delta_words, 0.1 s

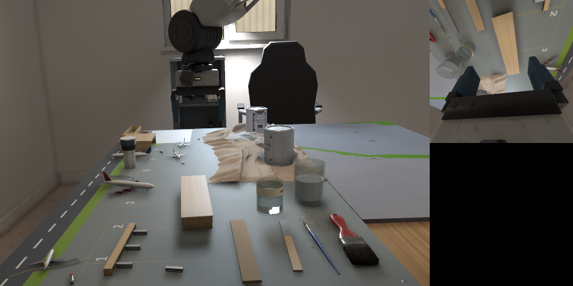R -42 150 905, 0 100 0, -100 0 -2, 94. Camera 414, -1 23 97, 100 3 0

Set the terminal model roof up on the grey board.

R left 1 down 13 away 6 tipaway 0
